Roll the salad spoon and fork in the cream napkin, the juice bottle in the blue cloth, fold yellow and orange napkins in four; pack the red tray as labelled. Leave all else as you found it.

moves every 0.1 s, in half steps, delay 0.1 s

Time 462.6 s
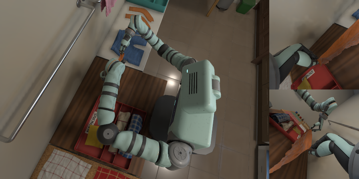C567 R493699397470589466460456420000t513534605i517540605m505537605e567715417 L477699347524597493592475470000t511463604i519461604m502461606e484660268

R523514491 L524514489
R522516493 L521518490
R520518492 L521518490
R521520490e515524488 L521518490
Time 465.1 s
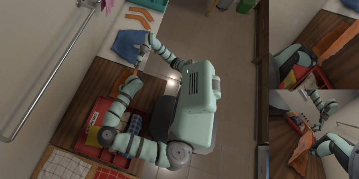C567 R519725388470589466460456420000t513534605i517540605m505537605e595736405 L503725339529595491591469471000t511463604i519461604m502461606e483670266

hold
R499496497
hold
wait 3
R493498500 L489498502499500494500
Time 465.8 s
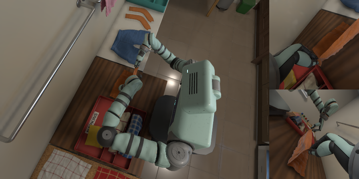C567 R518725388471589466460456420000t513534605i517540605m505537605e595736405 L503725339529595491591469471000t511463604i519461604m502461606e483670266

R484500502 L477500506498500489500
R481500504498500499500 L472502506496500488500
R481502504 L473502504496500488500
R481502504501500498500 L475500505498500489500
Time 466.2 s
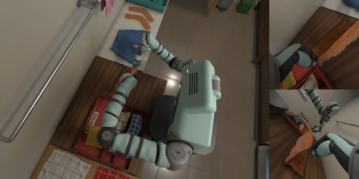C567 R515725389471589465460456420000t513534605i517540605m505537605e592736405 L498725340537592488588461472000t511463604i519461604m502461606e483672266

R483502503501498498500 L478502505498500489500
R483504503 L478504505497500491500
R481506504500500500500 L477506506495500489500
R481506504e476502493 L477508506496500488500
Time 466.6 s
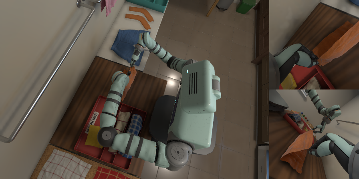C567 R510727390472589465460456419000t513534605i517540605m505537605e589735406 L493727342545588486584453473000t511463604i519461604m502461606e483675267

R482508505501500498500e477502492 L477510506498500489500
R483510503 L478510505497500491500
R484508502500500500500 L481512504498500489500
R486510503498500499500 L481514504498500489500
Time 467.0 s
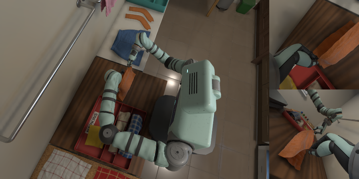C567 R506730392473590465460456419000t513534605i517540605m505537605e584735405 L487729344553583483579445474000t511463604i519461604m502461606e484678269

R485512505 L481514504497500491500
R483512503501500498500 L481514504497500491500
R486514503501498498500 L482516502498500489500
R486516503499498497500 L482518502498500489500
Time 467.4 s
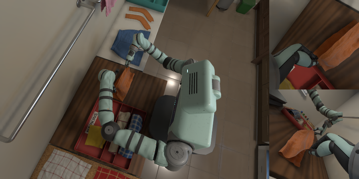C567 R502733393475590464460457419000t513534605i517540605m505537605e581735404 L483733345560578481574437476000t511463604i519461604m502461606e486681273

R487516501 L486520503497500491500
R490518501 L487520501498500492500
R492518502501500498500 L489520502498500492500
R493518503499500497500 L492520502498500492500
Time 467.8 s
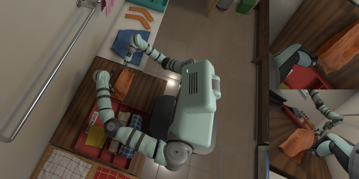C567 R499738394476590463460457419000t513534605i517540605m505537605e578735403 L479738346566572479568431477000t511463604i519461604m502461606e488685277

R494520501 L491520499497500493500
R493522500 L493520500497500493500
R494522501501500498500 L494522501497500493500
R496522499e486504488 L496522499497500493500
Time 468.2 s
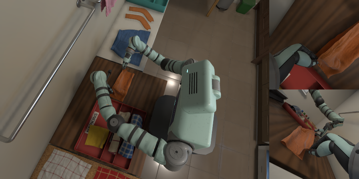C567 R497744394478590463459456420000t513534605i517540605m505537605e577736402 L477743347570567477564426479000t511463604i519461605m502461606e491687283

R498520499e487506487 L497520498499500494500
R498510499500500500500 L501512496
R501502498 L503500495500500500500
hold
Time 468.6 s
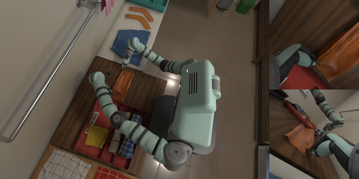C567 R497748395478590462459457420000t513534605i517540605m505537605e575737399 L477747347573564476561423480000t511463604i519461604m502461606e495690287

L502496497
hold
hold
hold
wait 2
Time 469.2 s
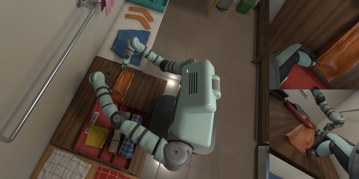C567 R497748395478590463459457419000t513534605i517540605m505537605e576737399 L477747347573564476561424480000t511463604i519461604m502461606e495690288

L503496495
hold
hold
R504482498 L504484493502498504500
R507470497503500499500 L507472493503498507500
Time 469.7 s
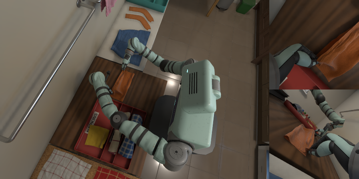C567 R497748395478590463459457419000t513534605i517540605m505537605e576737399 L477747347573564476561424480000t511463604i519461604m502461606e495690287

R507468497504500501500 L509468494503500509500
R508468496504500501500 L509468494503500509500
R509468497 L509468494502500508500
R509470497502500501500 L512470493502500508500
